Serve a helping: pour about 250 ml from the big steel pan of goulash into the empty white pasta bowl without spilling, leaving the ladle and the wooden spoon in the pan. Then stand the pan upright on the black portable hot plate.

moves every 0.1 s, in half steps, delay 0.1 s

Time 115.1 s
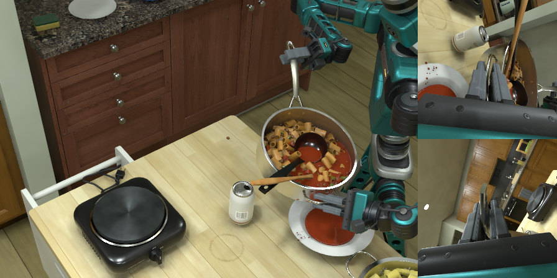C542 R556722585417478449458585531014e583732685 L570763491419525552511419557011e683725479

hold
hold
hold
hold
hold
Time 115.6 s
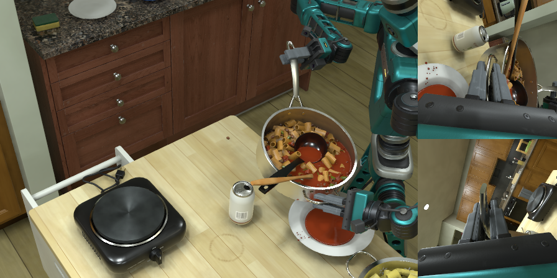C542 R556722585417478449458585531014e583732685 L570763491419525552511419557011e683725479

hold
hold
hold
hold
hold
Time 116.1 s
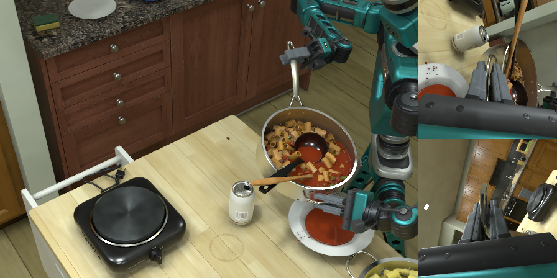C542 R556722585417478449458585531014e583732685 L570763491419525552511419557011e683725479

hold
hold
hold
hold
R504490497 L502490510504502502500
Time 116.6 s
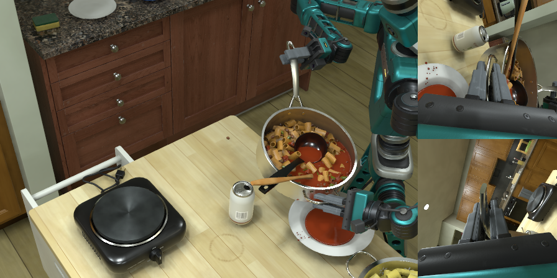C542 R556722585417478449458585531014e583732685 L570763491419525552511419557011e683725479

R504486496496498503500
R506482492498498504500 L504492509506502501500
R507476490500498504500 L504492509508502502500
R508472488502498505500e495472488 L504494511509502505500
R507468486504498504500e494472490 L504494511509502505500
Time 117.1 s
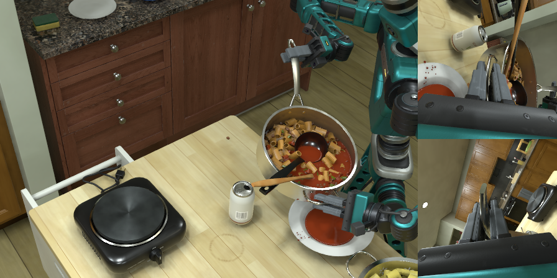C542 R556720584417478448457584533014e583730684 L571764491418523553512417554011e683727479

R509466482506496505500e496474487 L504494509512502504500
R510464480505496507500e496468482 L504494511512502504500
R510466480504498506500 L504496511511500505500
R509466482504498504500 L504494511511500505500
R508472484504498504500 L504492511510502503500
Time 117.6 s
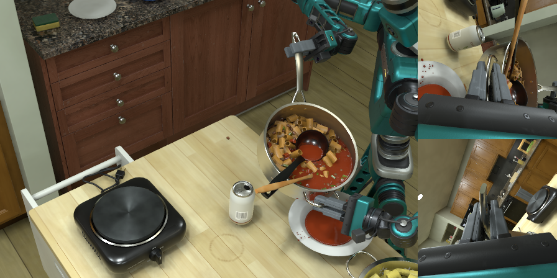C542 R558712580418480446454579541014e582721681 L571765491417515554515413547011e684732480

R507476486502496505500 L502492510508502502500
R507482490 L502492510505502503500
R505486494498498504500e496502494 L502490510505502503500e497498496
R504488496e497498496 Le496494498
hold
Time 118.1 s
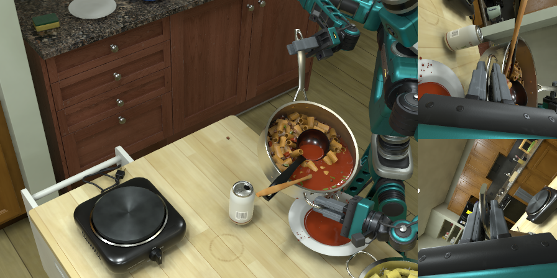C542 R559709578419481444452576544014e582717679 L571766491417511554516411543011e684734480

R503492499
hold
hold
hold
hold
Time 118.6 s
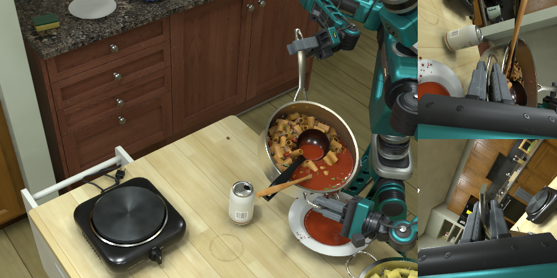C542 R559709577419481444452576544014e582716679 L571766491417511554516411542011e684734480

hold
hold
R503492499495498502500
R502494501 L502486510e499486497
R501498503493498501500 L502486510500502500500e496478496
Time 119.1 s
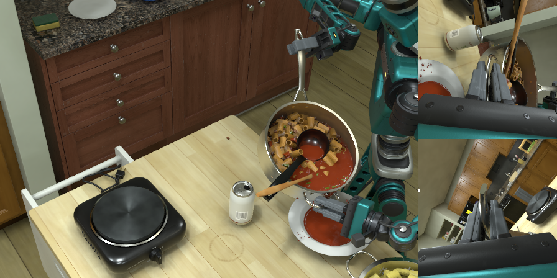C542 R559709577419481444452576544014e582716679 L571766491417511554516411542011e684734480

R501502507491500500500 L502486510498502499500
R500506509489500499500 L502484510496502500500
R498512513487498498500 L500484509495502497500
R496516516486498497500 L500482509493504496500
R496520516486500497500 L500482509490504497500
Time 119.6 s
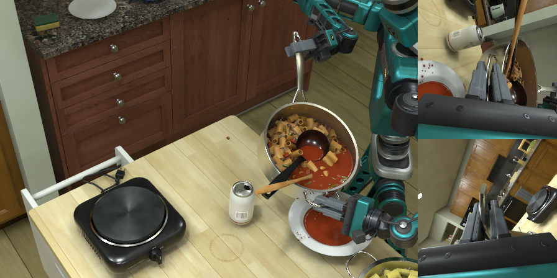C542 R558713580419480446454579540014e582720681 L571765491417516554514413547011e683730479

R496522516486500497500 L500482509490502497500
R496522516484498496500 L502482510493502496500
R497520514486498497500 L502482510493504496500
R499516511487500498500e502524505 L501482507493504496500
R501510507489500499500 L501484507496502500500
